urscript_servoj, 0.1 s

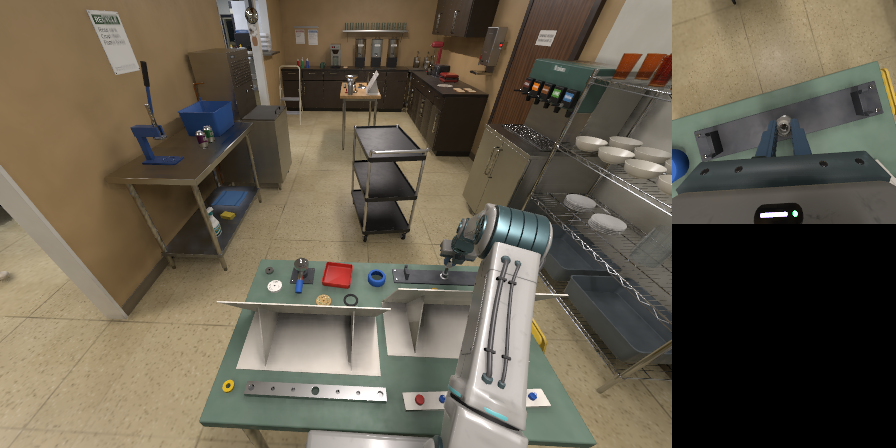R joints 23 55 3 76 4 29 -14, 719 -237 93, 35 -5 -94, -18 -98 -1, 19. Torso joints 610. Base. Camera 10 155 795, 79 4 -61, 5 -100 0
servoj([0.4021, 0.9686, 0.0545, 1.3225, 0.0731, 0.4989, -0.2513])
rq_move(212)
set_torso([0.610])
set_base([0.000, 0.000, 0.0000])

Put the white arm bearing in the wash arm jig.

servoj([0.4046, 1.0031, 0.0575, 1.3244, 0.0734, 0.4625, -0.2561])
rq_move(255)
set_base([0.000, 0.000, 0.0001])
